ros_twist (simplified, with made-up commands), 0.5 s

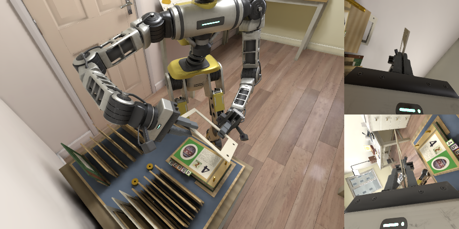R 491 -225 240, 10 82 -57, 0 -57 -82, 24. L 477 -107 159, 62 -65 44, 0 56 83, 2. Base. Camera 804 -340 642, -69 14 -71, 28 96 -7

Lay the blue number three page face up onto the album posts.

right_twist: {linear: {x: -0.114, y: -0.090, z: 0.019}, angular: {x: -0.38, y: -0.20, z: 0.26}}
right_gripper: {position: 0.024}
left_twist: {linear: {x: 0.004, y: -0.011, z: -0.070}, angular: {x: 0.48, y: -0.04, z: -0.08}}
left_gripper: {position: 0.000}
cmd_vel: {linear: {x: 0.000, y: 0.000}, angular: {z: 0.000}}
